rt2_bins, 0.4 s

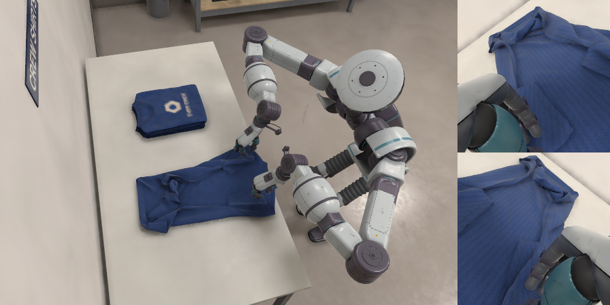R 565 -111 69, -14 0 -99, 98 10 -14, 15, tips 21 41 153, 30 76 155, 6 76 154. L 565 115 68, -13 0 -99, -99 6 13, 15, tips 21 -40 153, 30 -76 155, 6 -75 154. Base. Camera 1028 815 1509, -21 -53 -82, -96 29 6

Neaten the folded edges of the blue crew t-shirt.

0 165 130 168 128 124 128 217 128 127 128 128 129 128 128 129 128 165 131 168 129 124 127 217 128 129 128 128 127 128 128 127 128 128 128 128
